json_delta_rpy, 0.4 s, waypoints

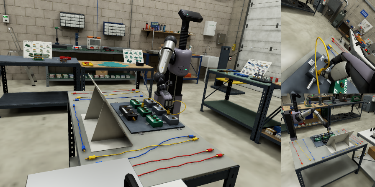R 568 -286 89, -2 16 -99, 99 14 0, 2, tips 13 29 104, 13 49 105, 5 37 59, -8 34 53. Base. Camera 1603 -760 503, -92 26 -29, 24 97 8

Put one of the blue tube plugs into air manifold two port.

{"arm": {"position": {"x": 2.2, "y": -18.8, "z": 27.3}, "rotation": {"roll": 0.1, "pitch": 0.1, "yaw": 0.0}, "grip": 0.15, "thumb": {"thumb_x": -0.4, "thumb_y": -6.3, "thumb_z": 0.1}, "index": {"index_x": -0.7, "index_y": 7.1, "index_z": -0.4}, "middle": {"middle_x": 0.0, "middle_y": 0.0, "middle_z": 2.0}, "ring": {"ring_x": 0.0, "ring_y": -0.4, "ring_z": 3.0}}, "base": {"forward": 0.6, "left": 0.1, "turn_left": 0.0}}
